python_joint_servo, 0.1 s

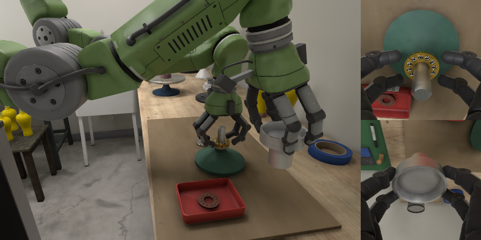R joints 7 -4 72 56 134 134 29, 591 -246 1102, 32 3 -95, -10 99 0, 59, tips 18 -39 146, 18 36 146, -18 37 146, -18 -40 146. L joints -26 20 45 36 136 126 -12, 559 -40 970, 0 0 -100, 100 10 0, 47, tips 19 32 131, 18 -31 130, -18 -31 131, -18 32 131. Torso joints 810. Base. Camera 364 -567 1274, 15 91 -39, 99 -16 0
right.servo_j([0.128, -0.064, 1.260, 0.973, 2.342, 2.346, 0.498])
right.gripper.move(0.059)
right.move_thumb(0.018, -0.039, 0.146)
right.move_index(0.018, 0.036, 0.146)
right.move_middle(-0.018, 0.037, 0.146)
right.move_ring(-0.018, -0.040, 0.146)
left.servo_j([-0.461, 0.346, 0.789, 0.631, 2.365, 2.199, -0.218])
left.gripper.move(0.047)
left.move_thumb(0.019, 0.032, 0.131)
left.move_index(0.018, -0.031, 0.130)
left.move_middle(-0.018, -0.031, 0.131)
left.move_ring(-0.018, 0.032, 0.131)
torso.move(0.810)
base.move(0.000, 0.000, 0.000)

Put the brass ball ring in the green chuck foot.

right.servo_j([0.128, -0.065, 1.263, 0.974, 2.340, 2.348, 0.497])
right.gripper.move(0.045)
right.move_thumb(0.018, -0.022, 0.143)
right.move_index(0.022, 0.013, 0.141)
right.move_middle(-0.014, 0.012, 0.140)
right.move_ring(-0.014, -0.015, 0.141)
left.servo_j([-0.460, 0.338, 0.834, 0.625, 2.334, 2.249, -0.250])
left.move_thumb(0.019, 0.032, 0.130)
